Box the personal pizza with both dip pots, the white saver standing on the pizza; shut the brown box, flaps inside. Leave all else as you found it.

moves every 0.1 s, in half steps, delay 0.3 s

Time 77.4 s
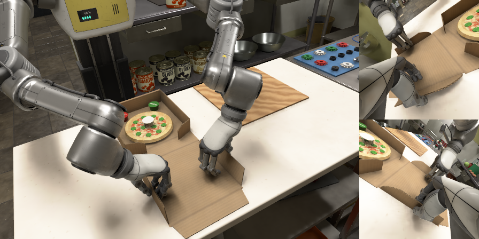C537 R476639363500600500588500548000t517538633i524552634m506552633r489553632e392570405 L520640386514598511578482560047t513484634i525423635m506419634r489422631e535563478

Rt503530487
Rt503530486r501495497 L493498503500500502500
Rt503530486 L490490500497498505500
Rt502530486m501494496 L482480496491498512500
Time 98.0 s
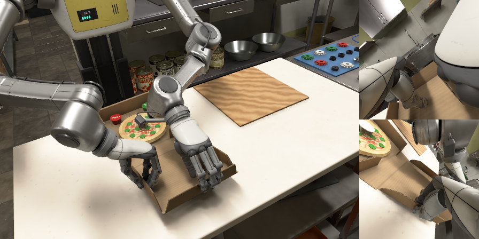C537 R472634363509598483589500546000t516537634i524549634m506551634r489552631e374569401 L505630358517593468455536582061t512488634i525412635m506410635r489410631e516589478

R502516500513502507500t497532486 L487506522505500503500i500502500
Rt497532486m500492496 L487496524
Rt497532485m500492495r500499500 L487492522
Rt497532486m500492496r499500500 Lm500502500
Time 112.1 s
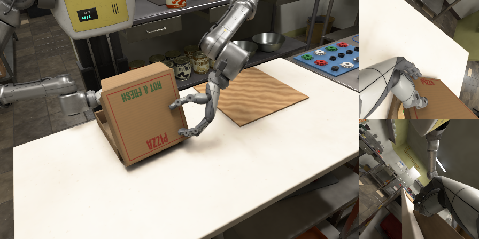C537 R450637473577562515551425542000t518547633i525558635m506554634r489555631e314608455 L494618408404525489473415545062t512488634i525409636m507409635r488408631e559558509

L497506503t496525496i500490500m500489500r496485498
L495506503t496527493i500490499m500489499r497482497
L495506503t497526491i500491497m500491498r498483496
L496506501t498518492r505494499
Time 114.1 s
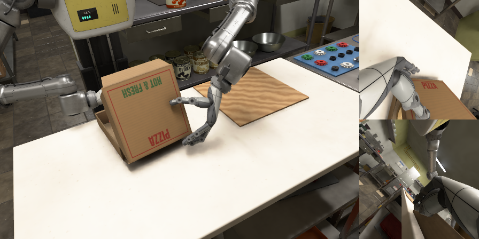C537 R450637473577562515552425542000t518547633i525558635m506554634r489555631e314608455 L495621407404524490474414543104t509510631i524389635m507385634r488383629e558560508

hold
Lt499504499
hold
hold
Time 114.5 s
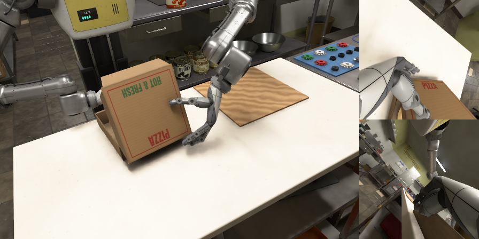C537 R450637473577562515552425542000t518547633i525558635m506554634r489555631e314608455 L495621407404524490474414543104t509511632i524389635m507385634r488383629e558560508

Lt500504498
hold
hold
hold
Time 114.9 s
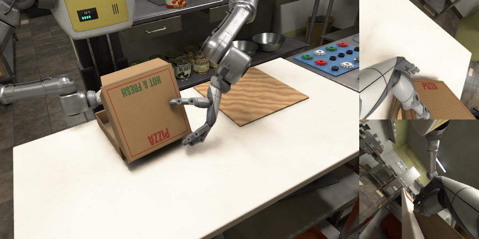C537 R450637473577562515552425542000t518547633i525558635m506554634r489555631e314608455 L494621407404524490474414543104t509512632i524389635m507385634r488383629e558560508

L498502502502500500500
L498506502507500504500t499504499
L495504503511500507500
L493502505513502507500t500502499
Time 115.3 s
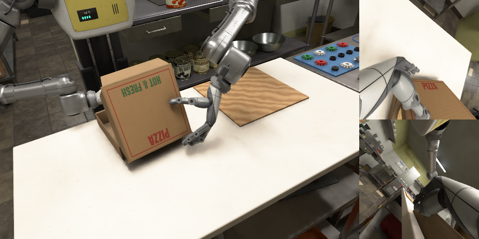C537 R450637473577562515552425542000t518547633i525558635m506554634r489555631e314608455 L494621407404524490474414543104t508513631i524389635m507385634r488383629e557560507

L492496510511502505500t500501500
L488492516507500504500r500502501
L488492516t500499500
L491494514503500503500r497505503
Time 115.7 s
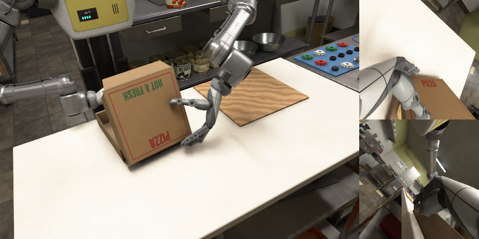C537 R450637473577562515552425542000t518547633i525558635m506554634r489555631e314608455 L494622408402521493478409534104t508515630i524389635m507385634r490381628e556561505

L494496509r496506503
Lr496507503
Lr495507502
Lr495507502
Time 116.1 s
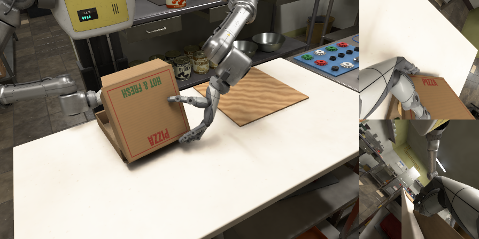C537 R450637473577562515552425542000t518547633i525558635m506554634r489555631e314608455 L493621410402520493479408533104t508514630i524389635m507385634r492380628e557560506

Lr495507502
Lt500499501
hold
hold
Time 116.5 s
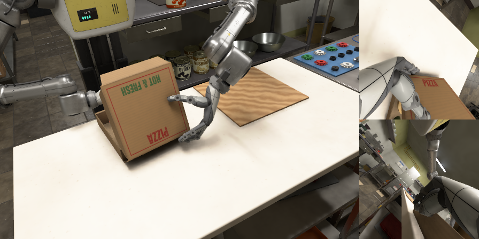C537 R450637473577562515552425542000t518547633i525558635m506554634r489555631e314608455 L492621410402520493479408533104t508514630i524389635m507385634r489384630e557560506

hold
L494500507i501498499r497502501
L494502509500500500500t500496502i501503500m500504502r499500500
L493504511498500500500t501493502i501506500m500507501r500499500
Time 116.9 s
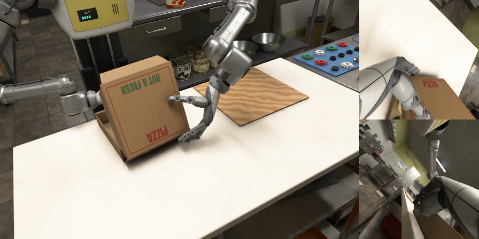C537 R450637473577562515552425542000t518547633i525558635m506554634r489555631e314608455 L492621410402520493479408533104t508513631i524389635m507385634r489385630e557560506

L493506513498498500500t502489502i500507499m500510501
L493506513498498500500t502489501m500511500
L493504511497500497500t502490500i500506499m499512500
L495504511497500497500t502491500i500508500m498500501
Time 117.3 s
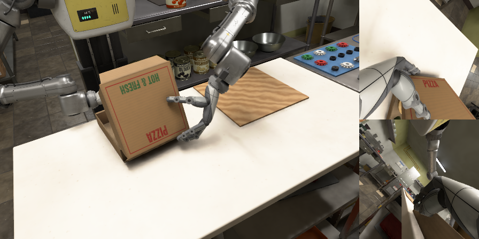C537 R450637473577562515552425542000t518547633i525558635m506554634r489555631e314608455 L492621411402520493478408534101t509509633i525395637m507390635r490383630e557560508

L495504511497500497500t502490500i500506500
L495504511495500497500t501493500i500506500
L494504509495500497500t501493500i500505500
L493506511493500496500
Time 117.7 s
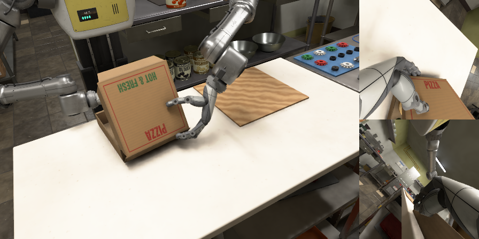C537 R450637473577562515552425542000t518547633i525558635m506554634r489555631e314608455 L491622413403522492477410536080t511496634i525404635m508396635r489384630e558560510

L491508512491500496500t501493501
L491510512493502494500t501490501i500504500m500502500r500501500
L491510512493502494500t502474499i499512499m500507500r500503501
Lt503459494i499520498m500512500r500505501
